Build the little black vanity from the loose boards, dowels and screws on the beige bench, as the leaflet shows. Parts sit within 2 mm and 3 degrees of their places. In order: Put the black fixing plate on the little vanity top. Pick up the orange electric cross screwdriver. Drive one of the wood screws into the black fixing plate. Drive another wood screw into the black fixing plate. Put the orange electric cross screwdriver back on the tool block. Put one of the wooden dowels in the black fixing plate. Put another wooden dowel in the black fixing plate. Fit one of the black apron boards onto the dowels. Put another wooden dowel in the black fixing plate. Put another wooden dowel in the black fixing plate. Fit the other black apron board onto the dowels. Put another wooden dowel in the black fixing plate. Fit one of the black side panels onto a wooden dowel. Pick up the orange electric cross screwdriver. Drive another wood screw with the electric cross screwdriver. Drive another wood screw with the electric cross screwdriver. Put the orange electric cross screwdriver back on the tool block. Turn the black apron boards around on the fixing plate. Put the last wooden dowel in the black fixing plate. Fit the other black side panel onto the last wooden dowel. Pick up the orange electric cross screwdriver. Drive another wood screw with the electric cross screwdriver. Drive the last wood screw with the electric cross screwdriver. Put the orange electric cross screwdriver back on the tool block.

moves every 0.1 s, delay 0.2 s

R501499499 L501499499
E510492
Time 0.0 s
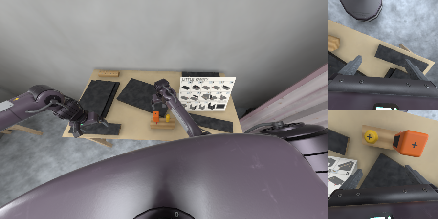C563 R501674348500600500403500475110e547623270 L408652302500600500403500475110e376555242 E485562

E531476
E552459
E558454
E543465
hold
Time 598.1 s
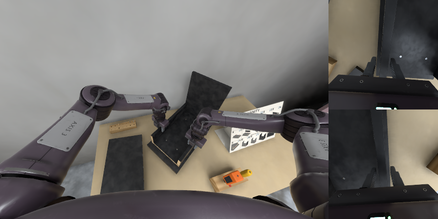C551 R549677320500600500574500433036e606572290 L498677350500600500574499433036e450565309 E500550

R499476499 L499476498
R500485499 L499485499
hold
hold
hold
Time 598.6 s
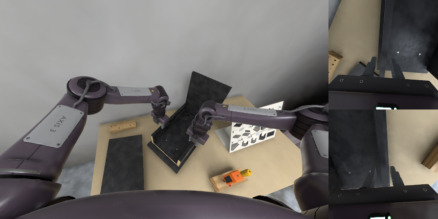C551 R549666320500600500574500433036e609567289 L498666351501600500574499433036e446558310 E500550

hold
hold
R498499498
hold
hold
hold
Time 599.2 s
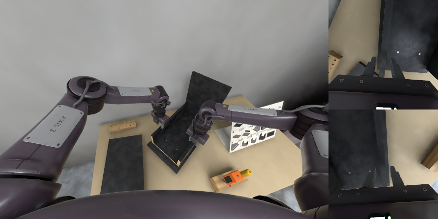C551 R549666320500600500574500433036e609567289 L498666350500600500574499433036e446558310 E500550

R506496499 L493496500501494500483
R516493498 L486493502502485499500
R529488497 L477489504504474498500
R539484497 L470486505505465498500
R545482497 L465484507505459497500
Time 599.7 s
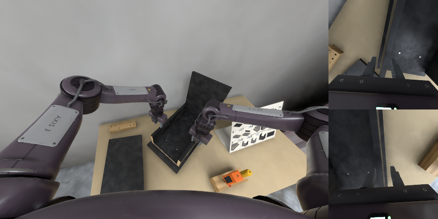C551 R554664319500600500574500433036e611566287 L494664351501600502584500445036e443558310 E500550

R548481497e524486469 L463484507505457496500
R549480498e522484468 L463487508505456495500
R549481497 L463491508505456494500
R546482497 L464495507505456493500e471505487
R542483498 L465497507505457492500e473505486
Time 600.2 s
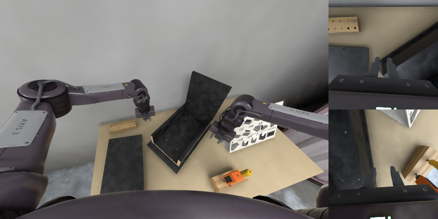C551 R580654319500600500574500433036e626558269 L475656356502599513597495522019e421558306 E500550

R532487498 L465499507505457491500
R521492498 L465500507504457490500
R509495499 L465499508504457489500
L465499508505457488500
L465499507505458487500
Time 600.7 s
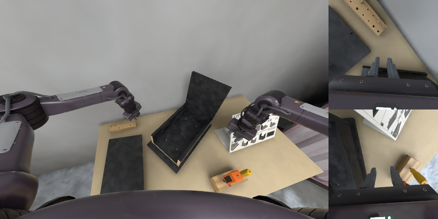C551 R598647318500600500574500433036e631556256 L455656361503597524547477585019e404562297 E500550

L465500506504458486500e482506482
L466502507504459485500e485504484
L469503507504462486500e487507484
L481502503503477491500
R500500499 L493500500501492497500
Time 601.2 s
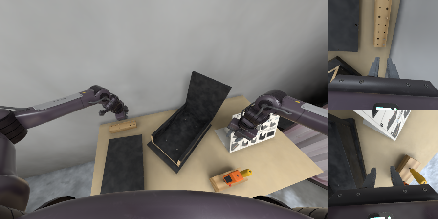C551 R599647318500600500574500433036e631556256 L437656366504594535465468588019e392566286 E500550

hold
hold
hold
hold
hold
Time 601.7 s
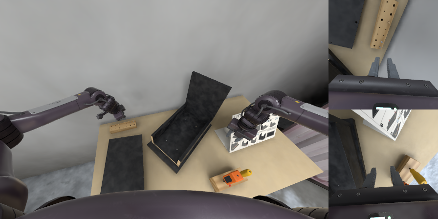C551 R599648318500600500574500433036e631556256 L434657367504593537452470582019e390567283 E500550

R500499499 L500500499
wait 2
R500499499
hold
L492506500501492496500
L479518504503476490500
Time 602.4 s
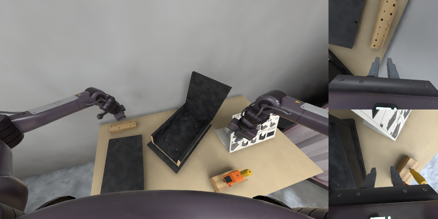C551 R599648318500600500574500433036e631556256 L434657367504593537452469582019e390567283 E500550

L469530506504466485500
L467537506504465483500
L467539506504466483500
L470539506504468483500
L476532505504474486500e507519500
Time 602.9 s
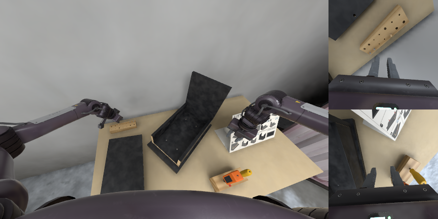C551 R599647318500600500574500433036e632556256 L421671370505590543413482546019e389574278 E500550

L483522503503481490500
L490512501502489494500
L496505499
hold
hold
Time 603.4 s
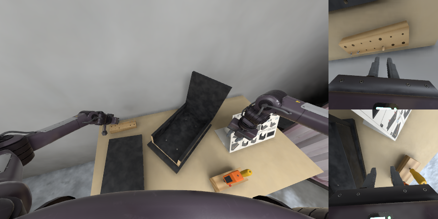C551 R599647318500600500574500433036e632556256 L411685372505587549400500510019e391583276 E500550

hold
hold
hold
L501499500
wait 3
L500503499
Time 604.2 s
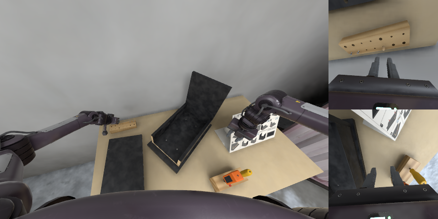C551 R599647318500600500574500433036e632556256 L411685373505587549400500510019e391583276 E500550

L500508498
L500514497500499500500
L500517498
L500516498
L500514498
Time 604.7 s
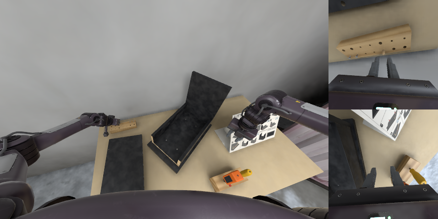C551 R599647318500600500574500433036e632556256 L411690372504587549400500509019e392585277 E500550

L500509499501500500500
L500505498
L500502498
L500500499
hold
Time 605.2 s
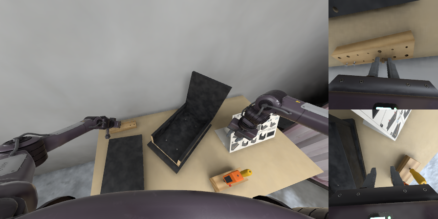C551 R599647318500600500574500433036e632556256 L411696372504587550400500509019e395589278 E500550

L500499500500500500481
hold
hold
hold
hold
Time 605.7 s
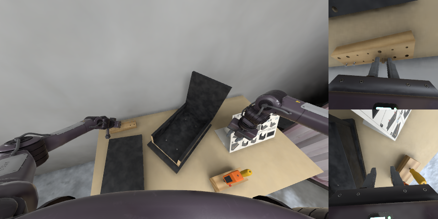C551 R599647318500600500574500433036e632556256 L411696372504587550400500509019e396589278 E500550

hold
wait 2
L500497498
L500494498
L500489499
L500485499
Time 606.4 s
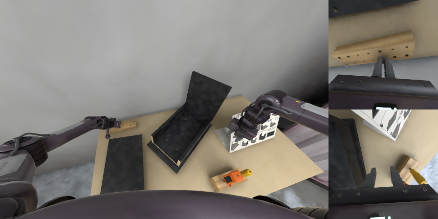C551 R599647318500600500574500433036e632556256 L411695372504587550400500509006e395589278 E500550

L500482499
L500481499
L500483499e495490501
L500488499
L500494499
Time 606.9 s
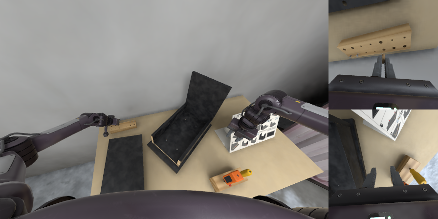C551 R599647318500600500574500433036e632556256 L411687372504587550400500509007e392585276 E500550

hold
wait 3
L499499498
hold
hold
hold
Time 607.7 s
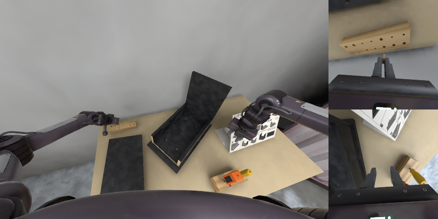C551 R599647318500600500574500433036e632556256 L411684372504587550400500509006e390583276 E500550

R493502499 L504500496501506502500
R485505498 L510500491503513506500
R475509498 L518499486505522510500
R466512497 L525499481506530513500
R460515497 L528499479507535515500
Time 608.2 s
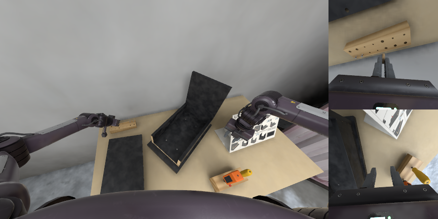C551 R595649318500600500574500433036e631556257 L414684369506585552403493523006e389582275 E500550

R457516498 L530499477508537517500
R455516498 L532499476509538518500e496493498
R455516497 L533499476510538518500e498494500
R455517497 L533499476512537518500e499497500
R456517497 L533499475513536519500
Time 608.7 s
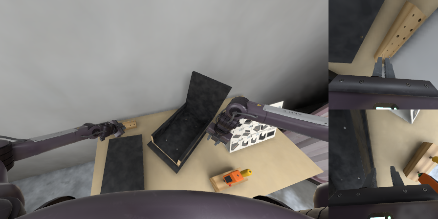C551 R572658317501600500574500433036e625560272 L431684357517581556446460574006e385579271 E500550

R460515497e473511529 L533499475514536519500
R464513498 L534499475514535519500
R473510498 L535499474515535520500
R483506498 L535499473517534520500
R492503499 L536499473518534520500
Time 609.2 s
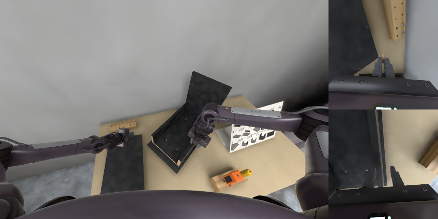C551 R549667317501600500574499433036e612567288 L449684344530574560519434573006e385578270 E500550

L537499473519533520500
R501499499 L537499472520532520500
L537499471522531521500e509517502
L537499472523530521500e510521499
L538501471523530520500e512524498
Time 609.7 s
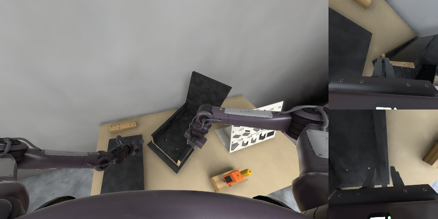C551 R546668317500600500574500433036e608569290 L469684329542566563576436516006e388582273 E500550

L537506472523529520500e517526501
L535512473523526519500e521529499
L533518475523523517500e526531499
L530522477521520515500e527530497
L523518482515515511500e520524494
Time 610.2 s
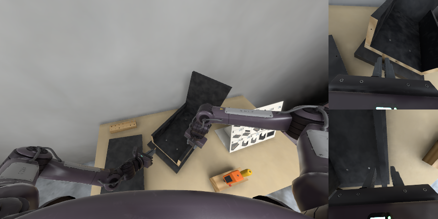C551 R546668317500600500574500433036e608569291 L489688314553555564584475451006e396596273 E500550

L514512488509510508500e512515495
L506506494505505504500e506506499
hold
hold
hold
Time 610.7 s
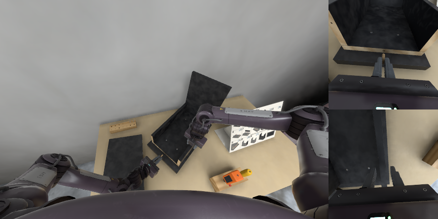C551 R546668317500600500574500433036e608569291 L498695307559550564574500432006e406607270 E500550

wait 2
R500503499 L501500500
R500508499 L502501501
R501514499500501500500 L503502503
R501518500 L504502504
R501518500 L504502503
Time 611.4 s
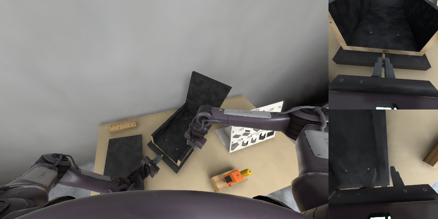C551 R546670317500600500574500433036e607570291 L498696308559550564574500432006e406607271 E500550

R500516499 L503501501
R500511498
R500505499 L500500499
R500502499
hold
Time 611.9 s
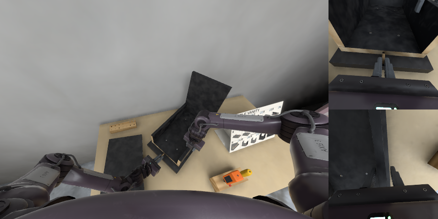C551 R546679317500600500573500432036e606574291 L500697309559550564574500432006e408608271 E500550

hold
R500499499501500500464
hold
hold
hold
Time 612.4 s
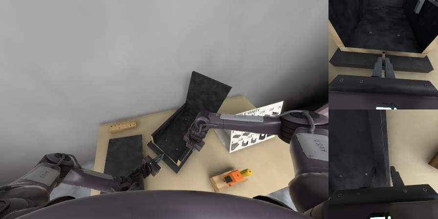C551 R546679317500600501573500432036e606574291 L500697309559550564574500432006e408608271 E500550

hold
L500499499
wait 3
R501501497
R500502497
R499505496
R499508495
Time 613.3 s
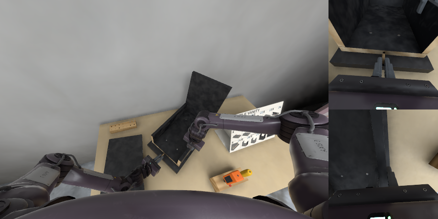C551 R546679317500600501574500432018e606574291 L500697309559550564574500432006e408608271 E500550

R498509494
R498511494
hold
hold
hold
hold
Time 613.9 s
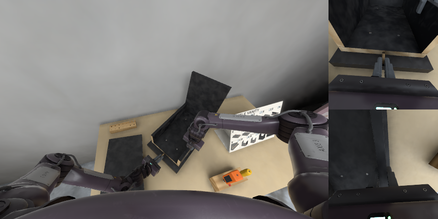C551 R546679318501600501574500432018e605574292 L500697310559550564574500432006e408608272 E500550

L499499501
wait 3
L501499500
L502499501
L502499502
L502499502
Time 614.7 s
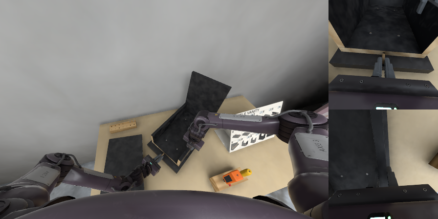C551 R546679318501600501574500432018e605574292 L500697310559550564574500432006e408608272 E500550

L502499502
L502499503
L502500503
L502499502
hold
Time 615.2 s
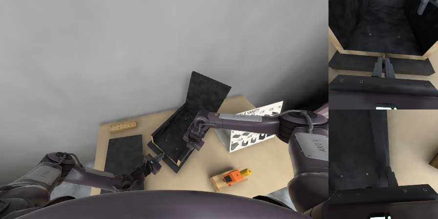C551 R546679318501600501574500432018e605574292 L501697311559550563574500432006e408608272 E500550

hold
L502498503
L503498504
L504498506
L506498507
L507498509
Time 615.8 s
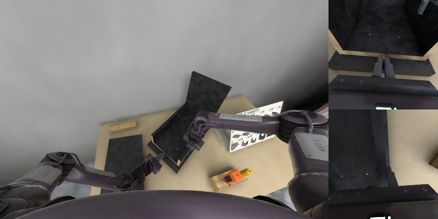C551 R546679318501600501574500432018e605574292 L502697312558551563574500432006e409608273 E500550

L508498510
L508498510
L508498510
L508497510
hold
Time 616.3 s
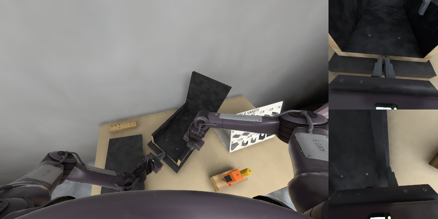C551 R546679319501600501574500432018e606575292 L503697314558551563574500432006e410608274 E500550

hold
L506497508
L504497506502500498513
L503497504
L502497503
L500497501
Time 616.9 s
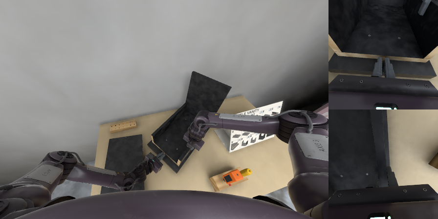C551 R546679318501600501574500432018e605575292 L503697313558551563573500432006e410608274 E500550

L497500496
hold
hold
hold
L499500499
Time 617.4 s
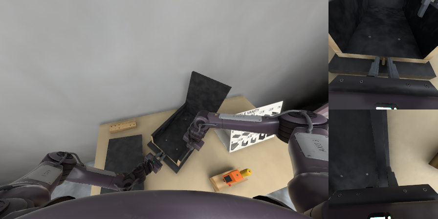C551 R546679318501600501574500432018e605574292 L502696313559550564574500432019e409608273 E500550

L497500497
L495499494500500500481
L494498493
L494498494
L496499496
hold
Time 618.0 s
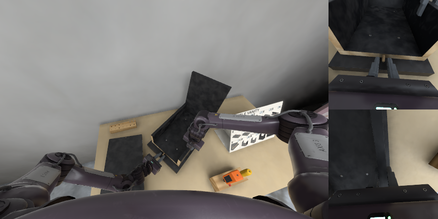C551 R546679318501600501574500432018e605574292 L501696311559550564574500432019e408608272 E500550

L501499501
L502499502
L502500503
L501500502
hold
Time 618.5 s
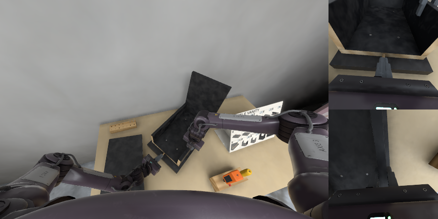C551 R546679318501600501574500432018e605574292 L500696311559550564574500432000e407607272 E500550

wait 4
L500500499
hold
hold
hold
L501500501
L502500503
L504500505
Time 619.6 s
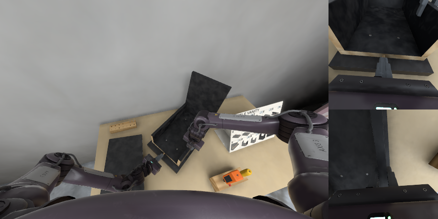C551 R546679318501600501574500432018e605574292 L501696311559550564574500432000e408608272 E500550

L505500505
L506500507
R497511494500500501500 L508500510
L510500512
L511500513
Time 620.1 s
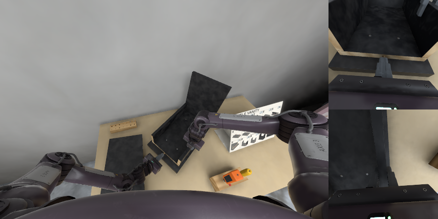C551 R546679318501600501573500432018e605575292 L502696312559550564574500432000e409608273 E500550

L512500514
L513500515
L513500515
L513500515
L513500515
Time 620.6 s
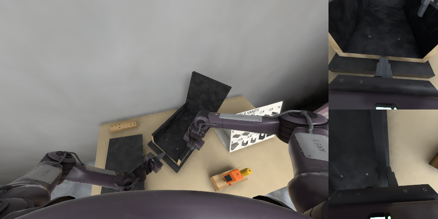C551 R547679319501600501573500432018e606575293 L503696314558551563574500432000e410608275 E500550

L514500516
hold
L514500516
L514500517
L515500517
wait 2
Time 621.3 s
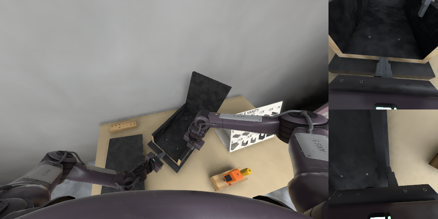C551 R547679319501600501574500432018e606575293 L504696315558552563574500432000e411608275 E500550

L510499511
L505498506
L499497499
L493496492
L489498486
L488497486
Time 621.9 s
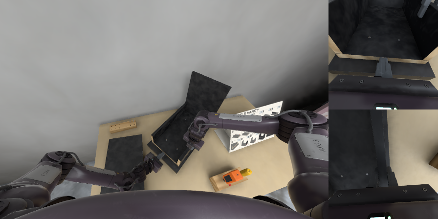C551 R546679318501600501574500432018e605575292 L503695314558550564574500432000e409607273 E500550

R499511494 L492498492
L498499497
hold
hold
R498509494 L499493500500500500540
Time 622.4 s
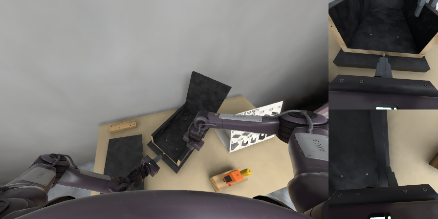C551 R546679318501600501574500432018e605574292 L499694309559550564574500432000e405607271 E500550

R499507495499500501518 L498486501499499500540
R499505496 L492482504496498501540
R500503496 L484481508491496501540
R500501497 L473487515485494502540
R501500497 L464496519480493503540
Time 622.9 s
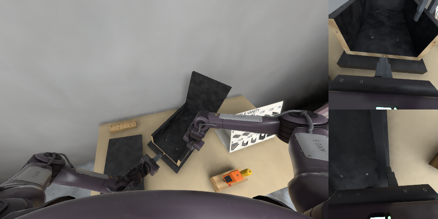C551 R546679318501600501574500432018e605574291 L497689309557552563575498434003e401603271 E500550

R501498499 L459500522476492503540
L457503522475491504534e485466507
L456503522474490504500
R500498499 L456503522474490504500
R500492499 L455504522474490505500
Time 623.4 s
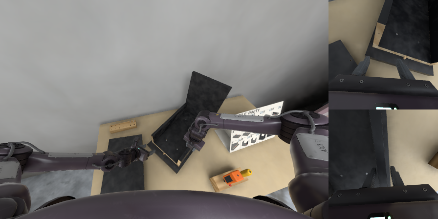C551 R546679317500600500574500432036e606574291 L478686320546576546584480449075e389584272 E500550

R500484499e502490502 L456503521474491505500
R500476499 L460501519476491504500
R497469500501499500540 L464500517478492503500
R490465502501496502540 L474500512483494503500
R482466504501493503540 L484499508489496502500
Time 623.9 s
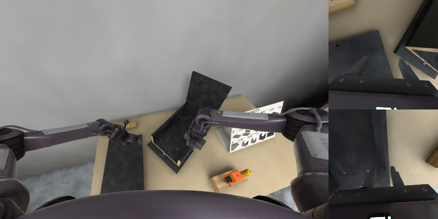C551 R546672317500600500574500432036e607570290 L454688332533593512593470479080e390576279 E500550

R471473506502490504540 L492500503495498501500
R461484508502487506540
R461504509502487506532
R467522508502489505500e479512512
R476536505502491505500e480517508
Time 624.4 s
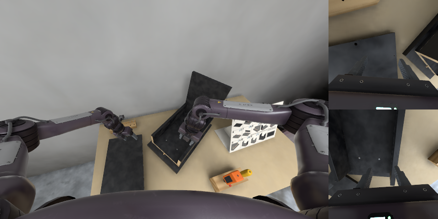C551 R533657320493600503583508445063e604565294 L445688336531595497595469491080e395576285 E500550

R484541503502494504500
R490534501501496502500
R494522500501498501500
R498511500501499501500
hold
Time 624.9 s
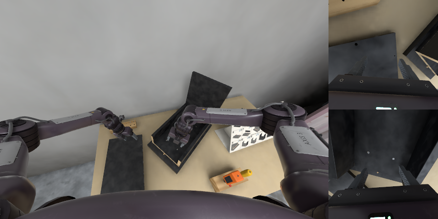C551 R520674323485599503590515458080e594574298 L446688336531595497595469491080e396576285 E500550

hold
hold
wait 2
R502500499 L501499499
hold
hold
